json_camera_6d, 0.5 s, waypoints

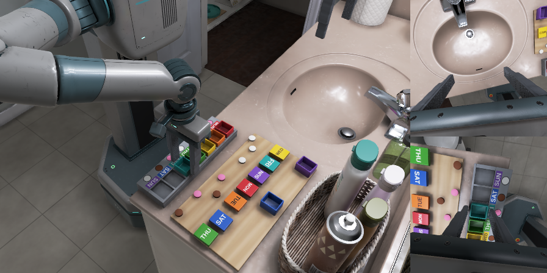R -51 66 855, 0 67 74, -78 -46 42, 54. L 356 -313 933, 0 67 74, -70 53 -48, 128. Camera 726, 0 -67 -74
{"right": {"position": [-0.051, 0.066, 0.855], "rotation": [-0.621, 0.579, -0.528, -0.784, -0.457, 0.420], "gripper": 0.054}, "left": {"position": [0.356, -0.313, 0.933], "rotation": [0.714, 0.517, -0.471, -0.700, 0.532, -0.477], "gripper": 0.128}}

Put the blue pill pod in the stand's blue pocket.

{"right": {"position": [0.025, 0.067, 0.802], "rotation": [-0.631, 0.574, -0.522, -0.776, -0.465, 0.426], "gripper": 0.057}, "left": {"position": [0.356, -0.313, 0.933], "rotation": [0.714, 0.517, -0.472, -0.700, 0.532, -0.477], "gripper": 0.128}}
